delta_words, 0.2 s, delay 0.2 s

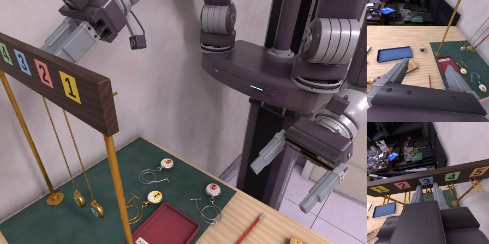R -197 129 361, -54 52 -65, -77 0 64, 29. L 169 323 295, -71 53 -46, -53 3 85, 94. Camera 551, 0 55 83, 100 0 0

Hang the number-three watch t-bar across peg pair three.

R down 1 near 1 tipaway 0 open 15 L right 0
